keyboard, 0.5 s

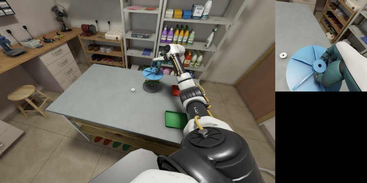R 131 448 647, -25 96 -16, -54 0 84, 17, tips 15 25 124, 16 68 125, 6 45 63, -10 42 56, -22 41 51. Base. Head -33 45. Camera 1460, 1 73 69, 100 -1 0

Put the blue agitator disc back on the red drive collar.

> d2 f4 w1 x15
